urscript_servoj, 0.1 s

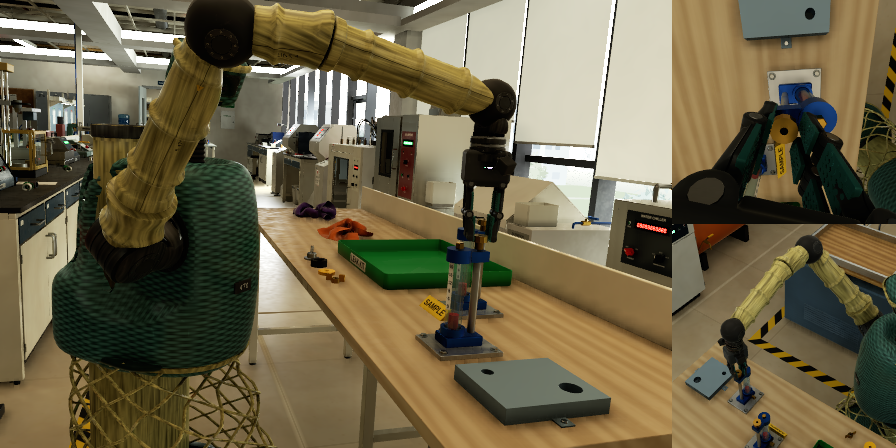R joints 144 13 47 87 145 76 112, 735 22 1050, 1 1 -100, -91 -42 -1, 27. Torso joints 416. Base. Camera 980 -999 1216, -47 87 -16, 87 48 5
servoj([2.5126, 0.2210, 0.8251, 1.5263, 2.5373, 1.3242, 1.9534])
rq_move(193)
set_torso([0.416])
set_base([0.000, 0.000, 0.0000])

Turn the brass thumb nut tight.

servoj([2.5671, 0.1587, 0.7256, 1.5206, 2.6437, 1.2891, 2.3405])
rq_move(255)
set_base([0.000, 0.000, 0.0004])
